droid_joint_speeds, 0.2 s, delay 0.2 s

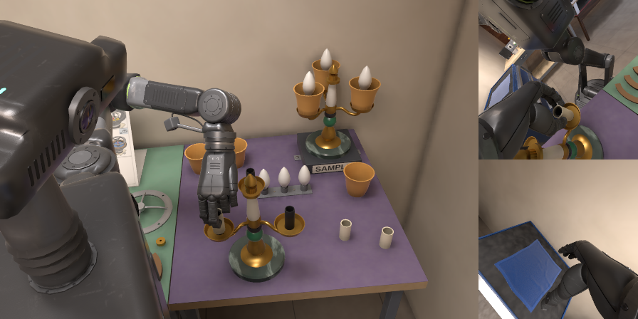R joints 18 108 19 88 107 -90 4, 338 -518 510, 0 0 -100, 100 0 0, 96, tips 15 -12 123, 21 106 124, 4 106 125, -13 107 122, -28 104 102. L joints 87 87 -88 132 126 -79 -79, 211 259 213, 1 -3 -100, 50 87 -2, 21, tips 15 -29 124, 24 -64 125, 6 -65 125, -10 -42 58, -21 -41 52. Torso joints 380. Base. Camera 91 -308 811, 24 74 -62, 93 -37 -8

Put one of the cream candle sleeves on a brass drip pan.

[0.00, 0.00, 0.00, 0.00, 0.00, 0.00, 0.00, 0.00, 0.000, 0.000, 0.000, 0.000, 0.000, 0.000, 0.000, 0.000, 0.000, 0.000, 0.000, 0.000, 0.000, 0.000, 0.000, 0.00, 0.00, 0.00, 0.00, 0.00, 0.00, 0.00, 0.94, 0.004, -0.008, -0.003, 0.000, 0.000, 0.000, 0.000, 0.000, 0.000, 0.001, -0.004, -0.005, 0.000, 0.000, 0.000, 0.000, 0.000, 0.000, 0.00]
